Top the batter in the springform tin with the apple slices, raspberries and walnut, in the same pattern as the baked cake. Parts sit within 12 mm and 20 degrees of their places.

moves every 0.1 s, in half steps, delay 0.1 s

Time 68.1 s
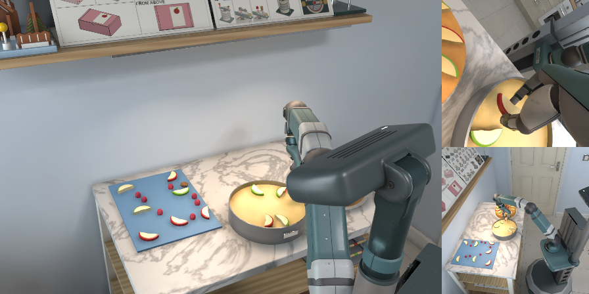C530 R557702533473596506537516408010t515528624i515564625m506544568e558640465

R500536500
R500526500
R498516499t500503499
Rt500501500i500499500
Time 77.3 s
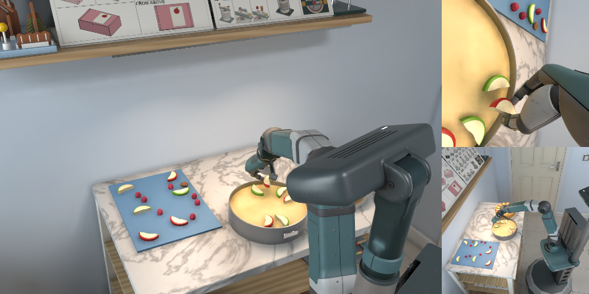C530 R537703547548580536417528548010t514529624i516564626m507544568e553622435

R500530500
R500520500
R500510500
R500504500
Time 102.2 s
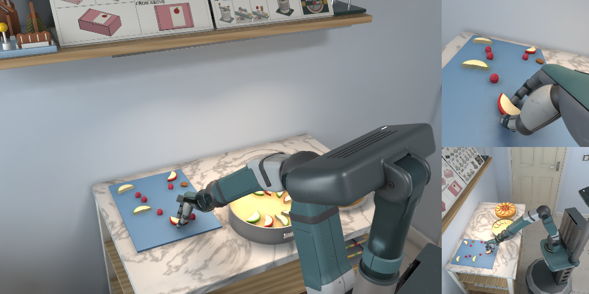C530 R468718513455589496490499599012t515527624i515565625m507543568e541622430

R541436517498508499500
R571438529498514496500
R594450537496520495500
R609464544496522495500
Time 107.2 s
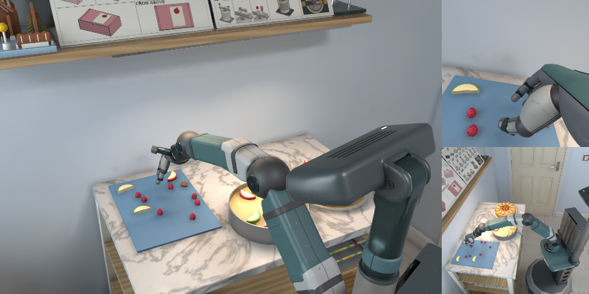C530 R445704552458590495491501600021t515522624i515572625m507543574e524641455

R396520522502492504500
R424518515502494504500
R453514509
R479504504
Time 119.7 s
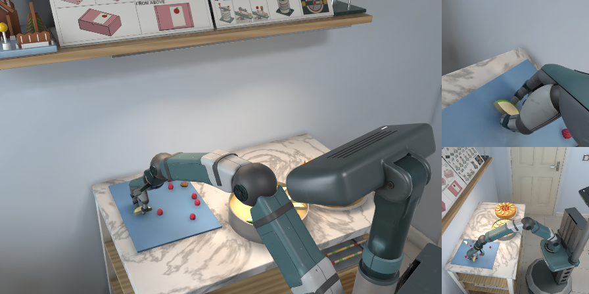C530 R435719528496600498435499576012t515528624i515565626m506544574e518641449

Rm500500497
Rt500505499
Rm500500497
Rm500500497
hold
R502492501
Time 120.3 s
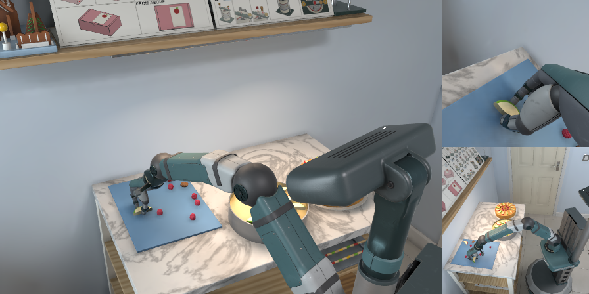C530 R435719528496600498435499576011t515527624i515563625m506544570e517641449

R502480501
R511462502502492492500
R526448499503478479500
R541448497504462465500
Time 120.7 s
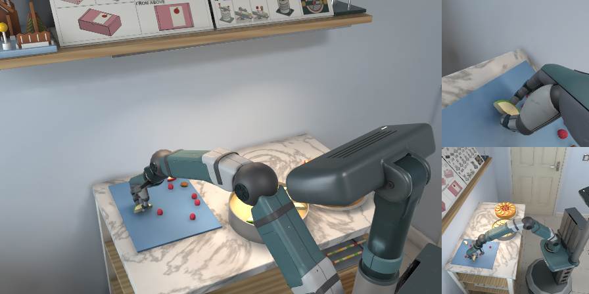C530 R436715529498600499433500575011t515527624i515563625m506544569e518640448

R556458496505448456500
R566470495503440453500
R571478494498436452500
R571484494496434456500
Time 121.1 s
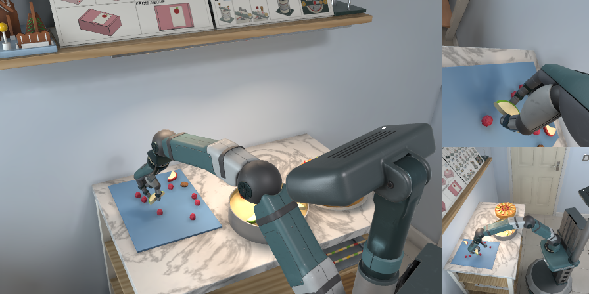C530 R448706528526596506415520548011t515527624i515563625m506544569e520639449

R573488495492432458500
R575488496489430461500
R576490494487430464500
R579492493482428468500
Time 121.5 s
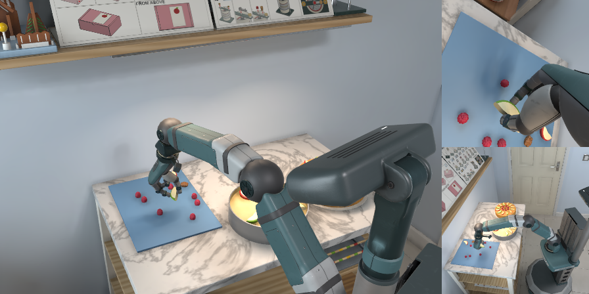C530 R464703527547586521412547503011t515527624i515563625m506544569e522639451

R580494494478428471500
R582494495475428476500
R584494496472430481500
R585492495467430485500
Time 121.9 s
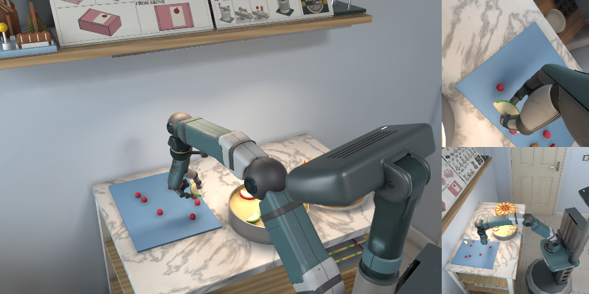C530 R481701527549580535435560454011t515527624i515563625m506544569e525639453

R585494495464430490500
R585496497461432495500
R588494497458434500500
R584496499456440507500
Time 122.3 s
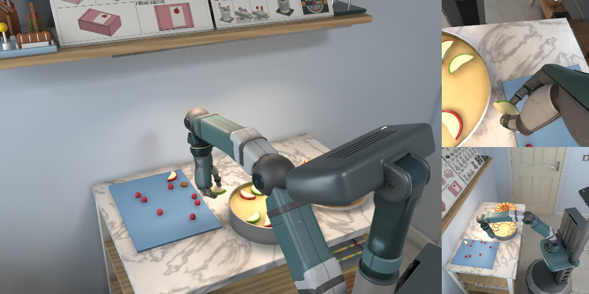C530 R498699526536586537473547416011t515527624i515563625m506544569e530639455

R578498498457446509500
R562502497463458511500
R540504499475472511500
R521504501487484506500
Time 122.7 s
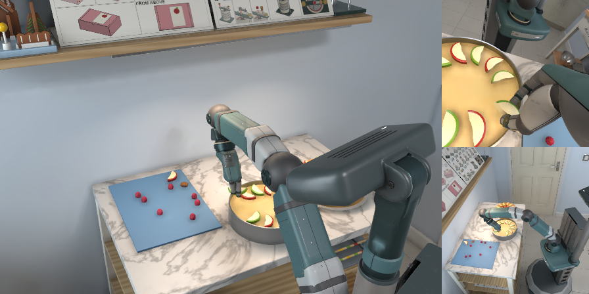C530 R514699525517596521507520402011t515527624i515563625m506544569e535640460

hold
R498502499
hold
hold
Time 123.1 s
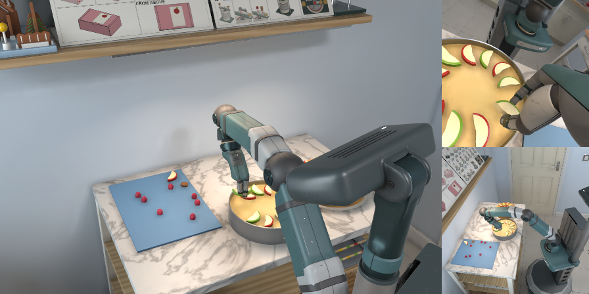C530 R517699525513598516514514402011t515527624i515563625m506544569e536641461

hold
R501516498
R501532498
R500538500
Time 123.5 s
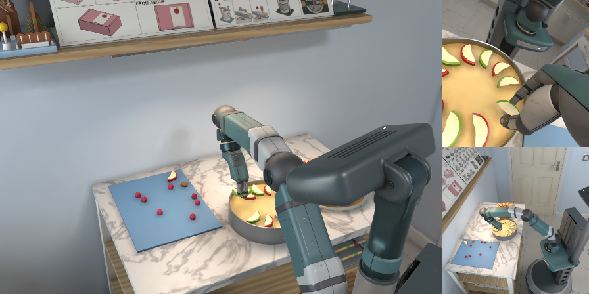C530 R517701525513598516514514402011t515527624i515563625m506544569e536641461

R500534500
R501526498
R500516500t500503500i500498500m500500499
R500506500t500501500i500499500m500500499
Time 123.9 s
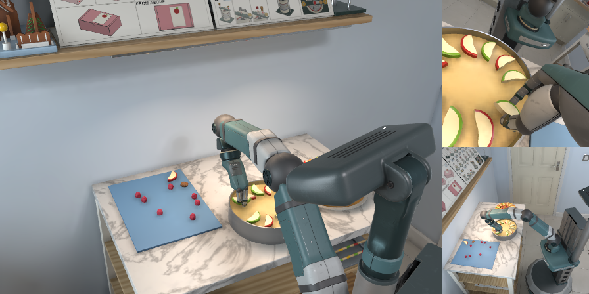C530 R517708525513598516514514402011t515527624i515563625m506544569e536641462

Rt500499500i500501500m500500501
Rt500497500i500503500m500500501
Rt500497500
hold
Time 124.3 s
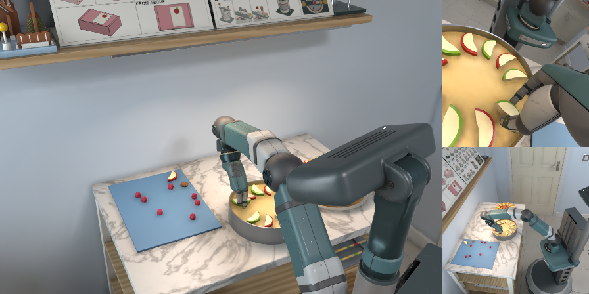C530 R517709525513598516514515402014t515526624i515565625m506544569e536642462

Ri500503500m500500502
Rm500499503
Rm500499503
Ri500501500m500500502
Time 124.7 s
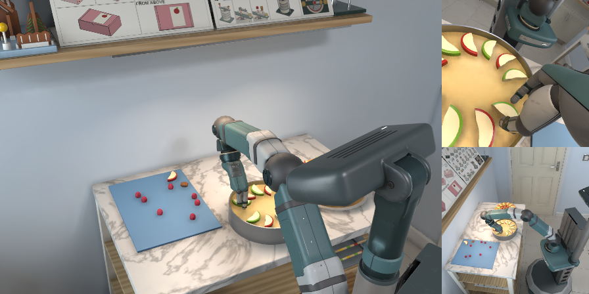C530 R517708525513598516514515402017t515524624i515568625m506544571e536642462

Rm500500502
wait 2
R500486500
R496472502503502499500t501498500i500502500
R480460514512514496500
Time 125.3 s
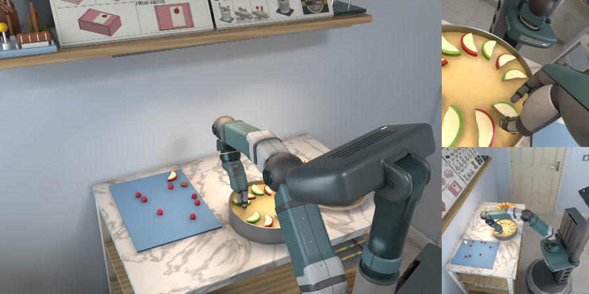C530 R517708525513598516514515402017t515524624i515570625m506543574e536641462

R462456529526530492500
R443468541538544490500t500499500
R435484547544556493500
R429498553546562497500
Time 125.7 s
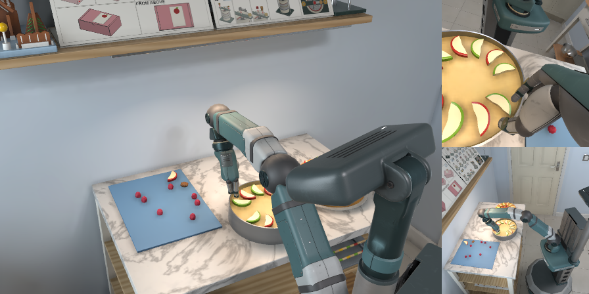C530 R510699530523593529496531405020t515522624i515571625m506543574e533643462

R429506556545566503500
R429508556542568508500
R431508557538568514500
R431512557535568519500
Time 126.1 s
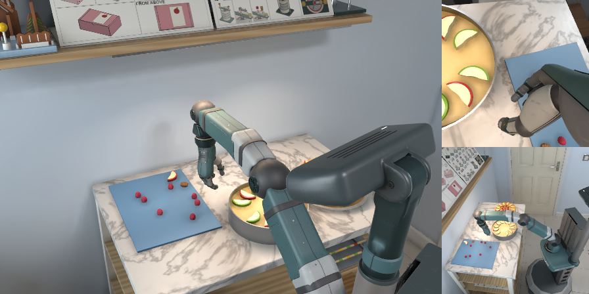C530 R496699542539582541456556430021t515522624i515571625m506543574e527648464

R433512558534568525500
R433514558532568528500
R435514559527568533500
R436514557525566536500
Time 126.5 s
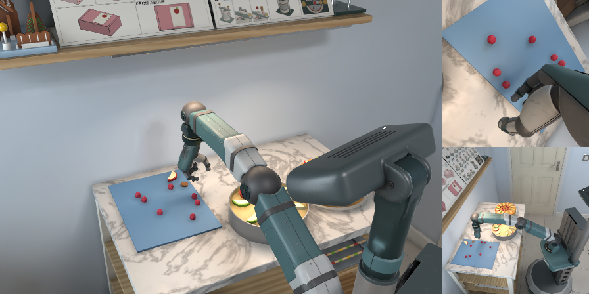C530 R482702553547580538422558476021t515522624i515571625m506543574e523656468

R436514557522566541500
R438514556520564545500
R438516556516560547500
R442516554514556548500
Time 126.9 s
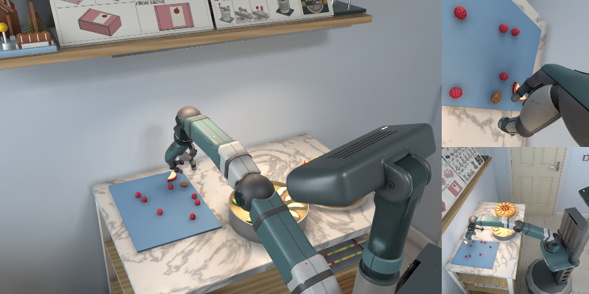C530 R469705565540587529409534524021t515522624i515572625m506543574e520663471

R449516546512548547500
R463514534509534536500
R478510522506520522500
R488508512503510511500
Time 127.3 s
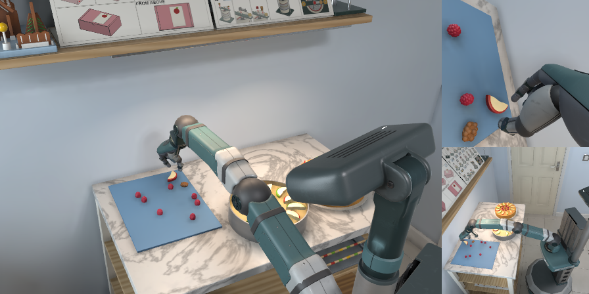C530 R458708574521594525417504556021t515522624i515572625m506543574e519667472

hold
R500500500502500501500
hold
hold
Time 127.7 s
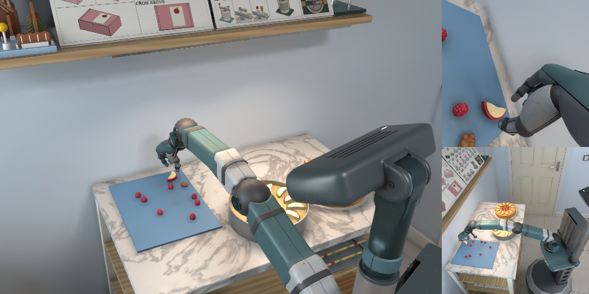C530 R456709575518595525420499560021t515522624i515572625m506543574e518667472

R500516500
R500534500
R500542500
R500538500
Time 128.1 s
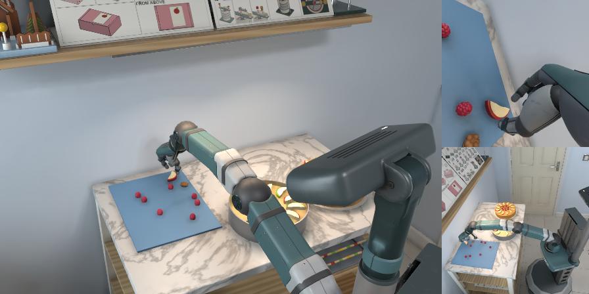C530 R456713575518595525420499560021t515522624i515572625m506543574e519666472

R500528500
R500518500
hold
hold
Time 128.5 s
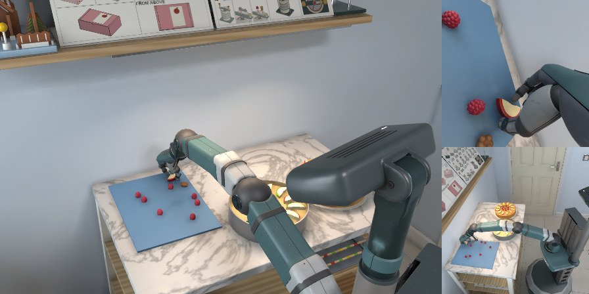C530 R456719575518595525420499560021t515522624i515572625m506543574e519666472

Rt500506500i500494500
Rt500502500i500498500
R500502500t500505499i500496499m500500498
Rt500505499i500496499m500500497
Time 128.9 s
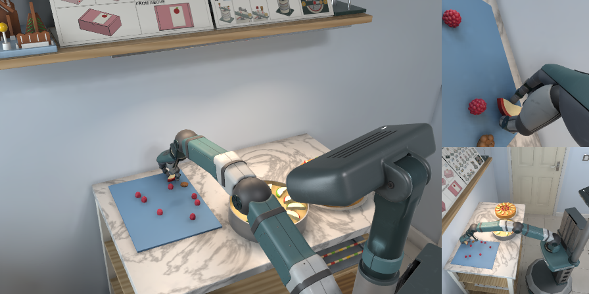C530 R457719575518595525420499560016t515525624i515568625m506543574e519666472

Rm500500497
Rm500500497
hold
Rm500500498
Ri500498500
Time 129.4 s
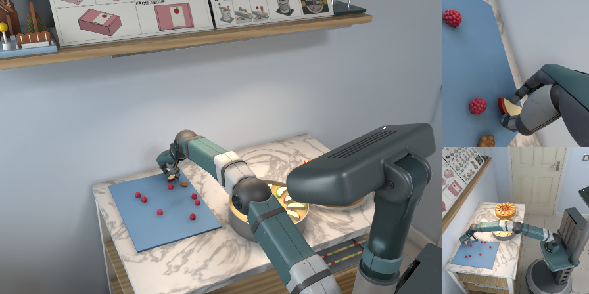C530 R457719575518595525420499560012t515528624i515566625m507543569e519666472

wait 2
R500488500t500503500
R502472497i500497500
R517452482498506503500
R538440464496512507500t500503499i500496499
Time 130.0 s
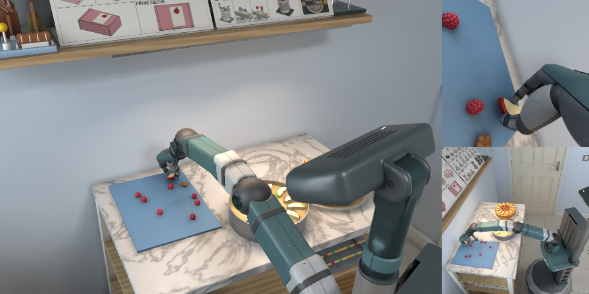C530 R457717575518595525420499560011t515528624i515566625m507543569e519665472

R562442444495520513500t500504500i500495499
R579454426492526516500t500504499
R588468415491528518500i501496499
R592476413491530518500
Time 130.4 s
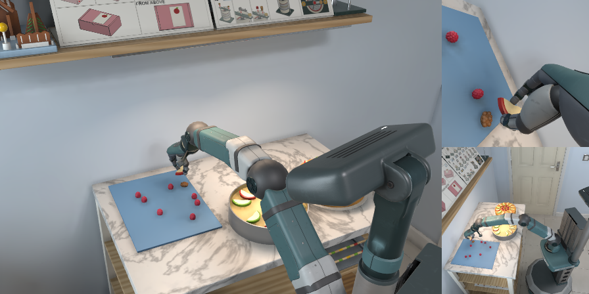C530 R468706564512597520429494570011t515529624i515565625m507543568e528643460

R592482413490530517500
R593486414490532517500
R592488415491532518500
R593490414490532520500
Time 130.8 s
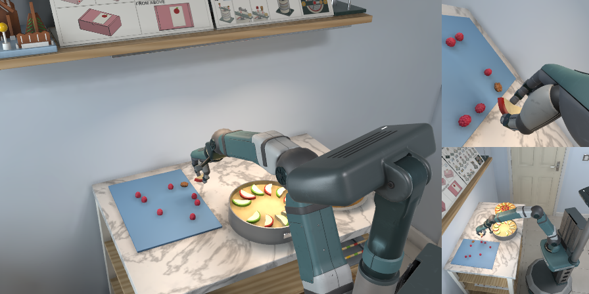C530 R486701545502599513447490584010t515529624i515565625m507543568e542626441

R593492414490534520500
R593496414491534518500
R588498420492532516500
R578500428494530515500
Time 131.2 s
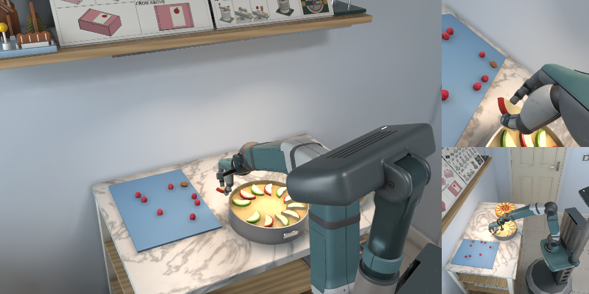C530 R505699527490599510470488595010t515529624i515565625m507543568e553618420

R559504449494522510500
R537506469494514506500
R519504488
hold
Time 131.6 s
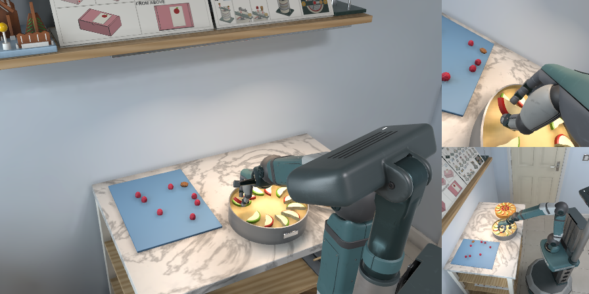C530 R517700515482598509487489599010t515529624i515565625m507543568e559616406

hold
hold
R504510500500502500500
R507518500
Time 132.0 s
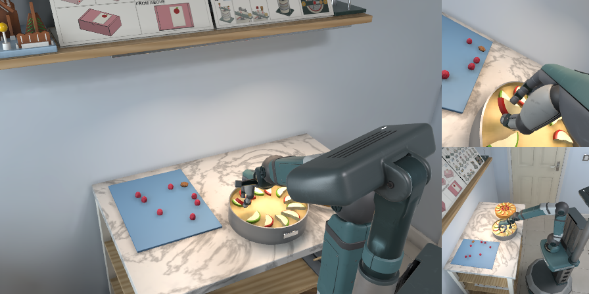C530 R518700515482598508488490599010t515529624i515565625m507543568e559616405

R507524500500502500500
R507524500
R505524499
R502520501
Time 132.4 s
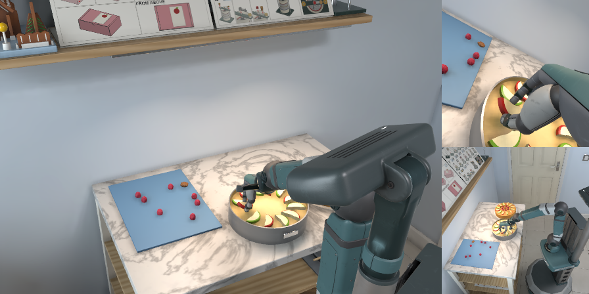C530 R519704514482598508489490599010t515529624i515565625m507543568e559616407

R495516501
R488514500500498500500
R491512499
R496508500t500503500
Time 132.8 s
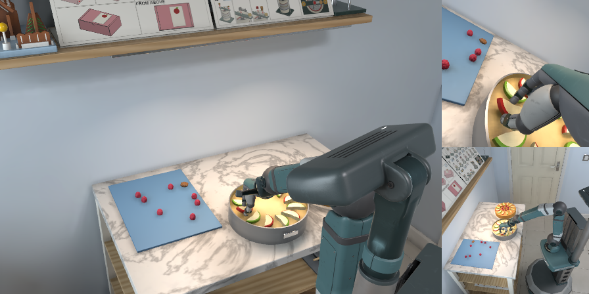C530 R518708515482598508489490599010t515529624i515565625m507543568e558616409

Rt500501500i500499500
Rt500499500i500501500
Rt500497500i500504500
Rt500496500
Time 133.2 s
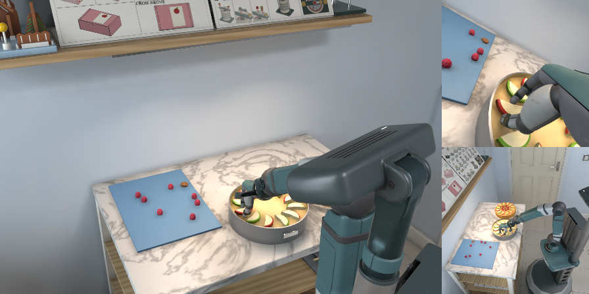C530 R518709514482598508488490599011t515528624i515565625m507543568e558616410

Ri500503500
Rm500500502
Rm500500504
Rm500500504
